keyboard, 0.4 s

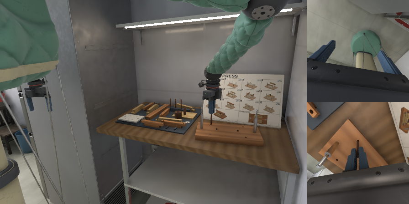R 293 358 982, 0 100 1, 74 0 68, 7. L -621 300 988, 0 100 0, 96 0 -26, 110. Base. Camera 1265, -2 28 96, 100 5 0

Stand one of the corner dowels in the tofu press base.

R> f2 w2 x7 L> w1
